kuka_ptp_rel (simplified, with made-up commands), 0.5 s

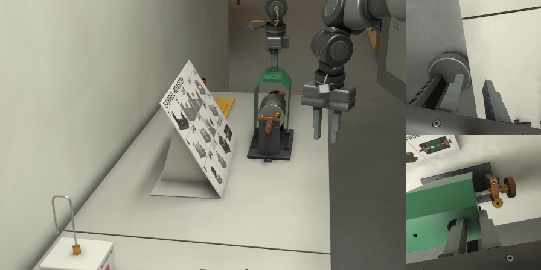R joints 134 40 -127 126 -66 23 7, 433 -288 243, 0 0 -100, -28 -96 0, 20. L joints 133 41 -125 126 -68 23 -138, 434 294 248, 0 0 -100, 80 -61 0, 31. Torso joints 838. Base. Camera 817 1482 754, -7 -92 -38, -100 9 -3

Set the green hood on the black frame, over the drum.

R: PTP_REL {A1 -6.79, A2 1.09, A3 1.93, A4 0.91, A5 -0.53, A6 -6.17, A7 0.70}
R: GRIP(0.1)
L: PTP_REL {A1 0.14, A2 0.14, A3 0.00, A4 0.08, A5 -0.06, A6 0.07, A7 -0.06}
